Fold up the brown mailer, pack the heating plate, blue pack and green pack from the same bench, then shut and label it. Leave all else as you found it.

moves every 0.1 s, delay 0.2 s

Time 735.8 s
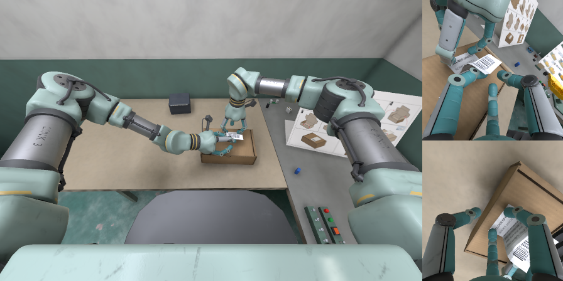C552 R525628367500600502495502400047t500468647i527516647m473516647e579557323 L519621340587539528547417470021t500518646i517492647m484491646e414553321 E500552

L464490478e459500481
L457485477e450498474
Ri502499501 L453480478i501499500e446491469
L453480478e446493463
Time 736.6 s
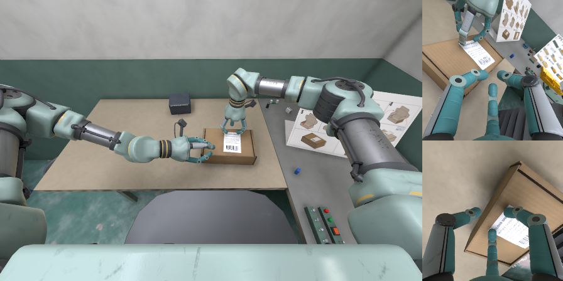C552 R525629367500600502495502400048t500468647i527516646m472515646e579557323 L494613327587539529547417470021t500518646i516491647m484491646e383549302 E500552

Rm495503502
hold
hold
hold
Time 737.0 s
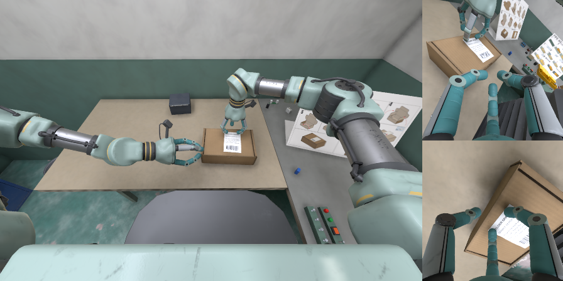C552 R525629367500600502495502400048t500468647i528516646m473515646e580557323 L488611324587539529547417470021t500518646i516491647m484491646e379549298 E500552

hold
Rm494503502 L501499500
hold
L501500501
Rm494504502
Ri502499502 L501499500
hold
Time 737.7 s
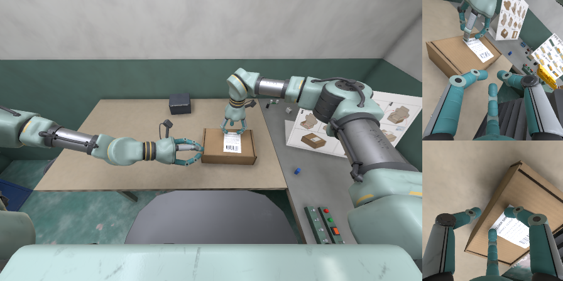C552 R525629367500600502495502400048t500468647i528516646m473516646e580557323 L488611324587539528547417470021t500518646i516491647m484491646e379549298 E500552

Rm493504502
R501506496 L495498499t500509500i507496500m493495500
R500506492i503499501 L484495499t500517500i515492500m486491500
R500506486502499500500 L474493499t500524500i521488500m479488500
R500505480504500500500 L468492498t500525500i523487500m477487500
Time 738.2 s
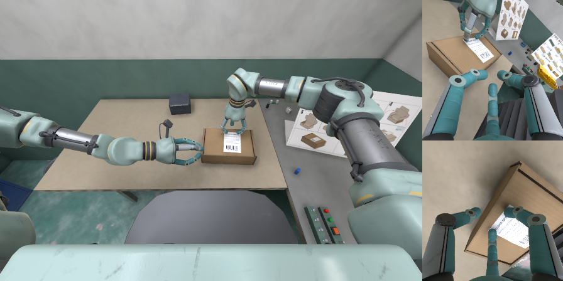C552 R525628366500600502495502400047t500468647i527515647m472515646e580557323 L486611324587539528547417470035t500527647i522487647m478487646e376549295 E500552

R500505475505500500500i503503502m495506502 L467492497t500518500m483490500
R500505473506500500500m495507502 L468492497i510494499
R500505473506500500500i503505502m496507502 L474493498
R501505473506500500500i503506502m497507502 L485495499
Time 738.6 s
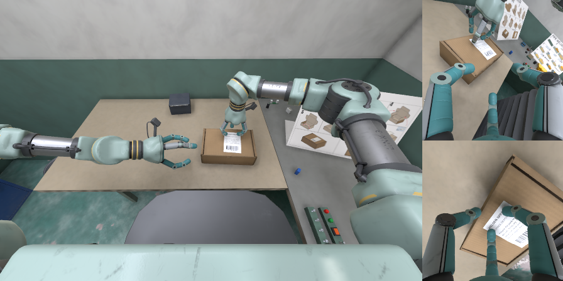C552 R524628360500600508495508400048t500468647i528511646m470514646e585557321 L474608324587539529547417470086t500551647i544475647m456475647e366555279 E500552

R501505472505500500500i503507501
R501505472505500499500i503507501m498508502
R501505472505500499500i503508501m498508502
R500504473506500499500i502508501m499508502
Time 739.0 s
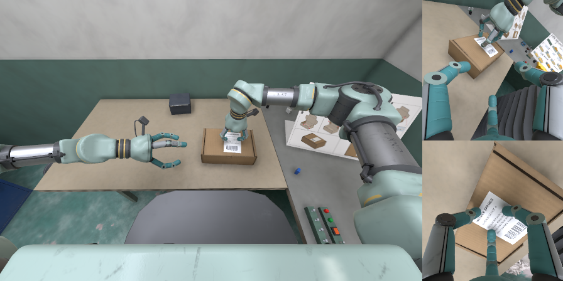C552 R524628352500599515495515401049t500468647i528513647m470515647e589558319 L470607324587539528547417470089t500552647i545474646m455474647e363558273 E500552

R500504475505500499500
R501504476505500499500i501506501
R501501481m498507501 L501499499
R502497487
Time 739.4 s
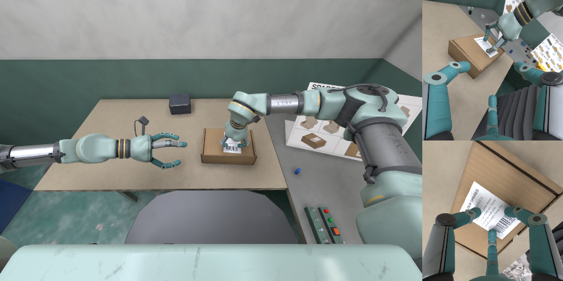C552 R523628345501598521495521402049t500468647i528517647m472516647e591558319 L470607324587539528547417470089t500552647i546474646m455474647e363558273 E500552

R502495494m498507501
Ri501502501m498504501
Ri499497500m500499500
Ri498495499m502495499
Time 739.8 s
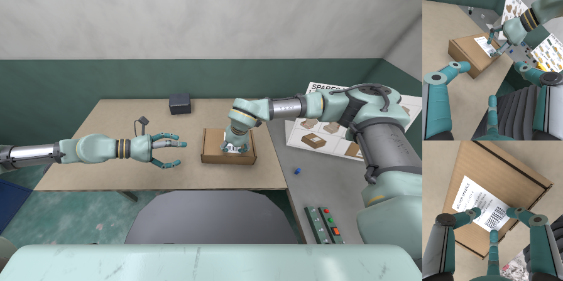C552 R524627342501597523495523403054t500468647i529521648m470522648e592557318 L470607324587539528547417470089t500552647i546474646m455474647e363558273 E500552

Rm502494499
hold
hold
hold
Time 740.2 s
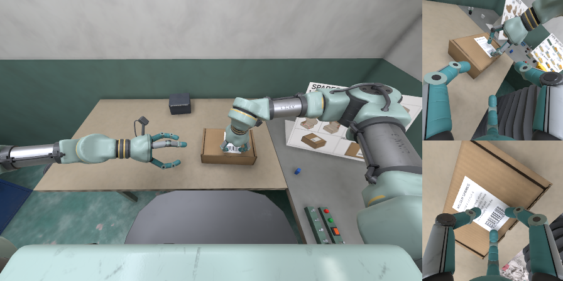C552 R524627342501597523495523403049t500468647i528516647m472517647e592557318 L470607324587539528547417470089t500552647i546474646m455474647e363558273 E500552

L502498498
hold
hold
hold
R505483500
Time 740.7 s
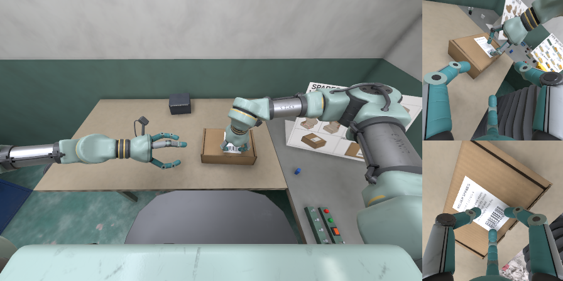C552 R524627342501597523495523403049t500468647i528516647m472517647e592557318 L470607323587539528547417470089t500552647i546474646m455474647e363558273 E500552

R510468500t500496500i503502500m497501500
R520460502t500488500i511506500m490505500
R530465502t500480500i518510500m483510500
R538470504t500477500i521512500m480512500
R541472505m485509499
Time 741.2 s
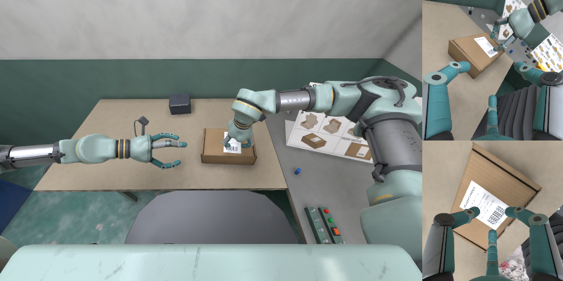C552 R528618342501597523495523403063t500460647i534520647m466519647e597549316 L470607323587539528547417470089t500552647i546474646m455474647e363558273 E500552

R544474506
R547477506
R549478506
R547480505
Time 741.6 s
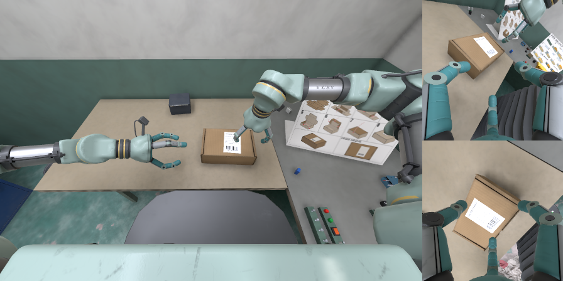C552 R544607345501597523495523403103t500440647i551530647m449530647e609544307 L470607323587539528547417470089t500552647i546474646m455474647e362558273 E500552

R533485503
R517492501
hold
hold
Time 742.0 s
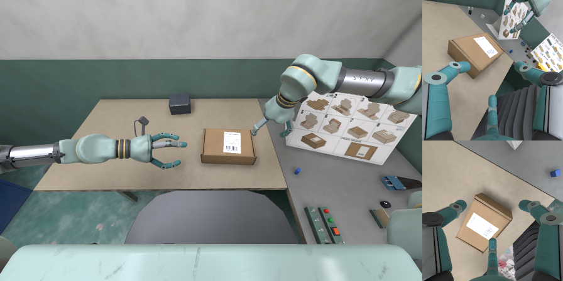C552 R556602346501597523495523403104t500440647i552530647m448530646e618541300 L470607323587539528547417470089t500552647i546474646m455474647e362558273 E500552

hold
hold
hold
hold
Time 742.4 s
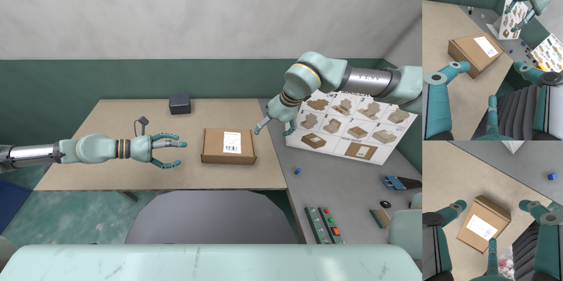C552 R557602346501597523495523403104t500440647i552530647m448530646e618541299 L470607323587539528547417470089t500552647i546474646m455474647e363558273 E500552

hold
hold
hold
hold
